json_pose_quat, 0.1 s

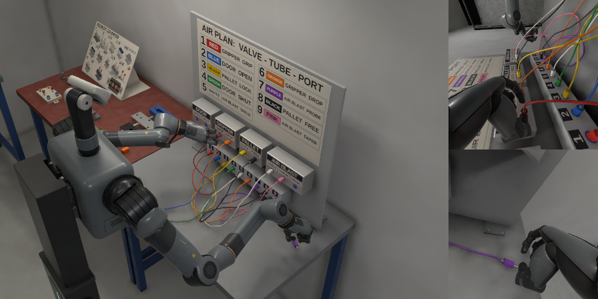R 628 -367 49, 0 1 -100, 86 -50 0, 8, tips 17 29 108, 25 63 109, 6 44 75, -13 40 67. L 619 148 216, 84 6 -53, -19 96 -19, 10, tips 17 -28 107, 26 -65 108, 6 -44 74, -13 -40 66. Base. Camera -334 -1164 1485, 47 61 -63, 79 -61 0
{"right": {"position": [0.628, -0.367, 0.049], "rotation": [0.004, -0.867, -0.499, -0.004], "gripper": 0.008, "thumb": [0.017, 0.029, 0.108], "index": [0.025, 0.063, 0.109], "middle": [0.006, 0.044, 0.075], "ring": [-0.013, 0.040, 0.067]}, "left": {"position": [0.619, 0.148, 0.216], "rotation": [0.482, -0.129, 0.866, -0.035], "gripper": 0.010, "thumb": [0.017, -0.028, 0.107], "index": [0.026, -0.065, 0.108], "middle": [0.006, -0.044, 0.074], "ring": [-0.013, -0.040, 0.066]}, "base": [0.000, 0.000, 0.000]}

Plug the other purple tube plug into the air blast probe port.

{"right": {"position": [0.629, -0.364, 0.045], "rotation": [0.004, -0.869, -0.495, -0.004], "gripper": 0.013, "thumb": [0.017, 0.025, 0.108], "index": [0.025, 0.067, 0.109], "ring": [-0.013, 0.040, 0.066]}, "left": {"gripper": 0.005, "thumb": [0.017, -0.032, 0.107], "index": [0.025, -0.061, 0.108], "middle": [0.006, -0.044, 0.075]}}
